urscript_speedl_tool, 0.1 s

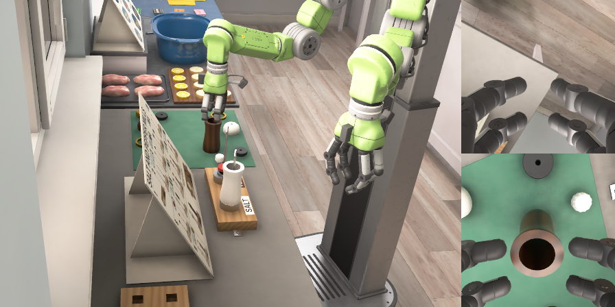R 10 771 1490, 0 100 0, -16 0 -99, 48, tips 18 -32 130, 18 32 130, -18 32 130, -18 -32 131. L 283 600 925, 0 100 0, 60 0 -80, 21, tips 18 18 147, 18 -18 147, -18 -18 146, -18 18 147. Base. Camera 887, 4 51 86, 100 -8 0

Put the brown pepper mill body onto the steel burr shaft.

speedl(in_tool([0.001, 0.001, 0.068, 0.00, 0.00, 0.00]), a=5) # right
rq_move(158) # right
set_thumb([0.000, 0.000, 0.000]) # right
set_index([0.000, 0.000, 0.000]) # right
set_middle([0.000, 0.000, 0.000]) # right
set_ring([0.000, 0.000, 0.000]) # right
speedl(in_tool([0.000, 0.000, 0.000, 0.00, 0.00, 0.00]), a=5) # left
rq_move(212) # left
set_thumb([0.000, 0.000, 0.000]) # left
set_index([0.000, 0.000, 0.000]) # left
set_middle([0.000, 0.000, 0.000]) # left
set_ring([0.000, 0.000, 0.000]) # left
set_base([0.000, 0.000, 0.00])
